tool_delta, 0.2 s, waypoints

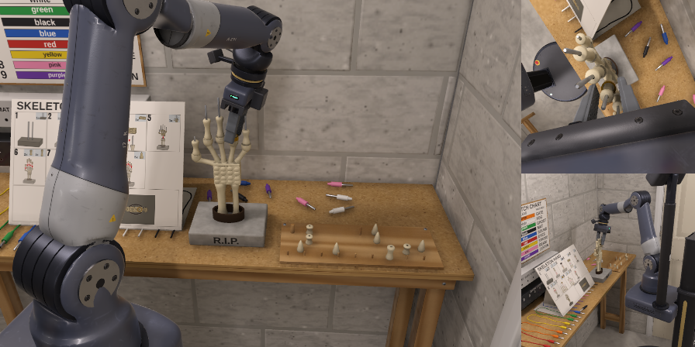R -60 422 901, -25 97 8, 32 0 95, 31. Base. Camera 674, 0 50 87, 100 1 0

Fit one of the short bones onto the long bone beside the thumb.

R505500480499499500500 B500499500
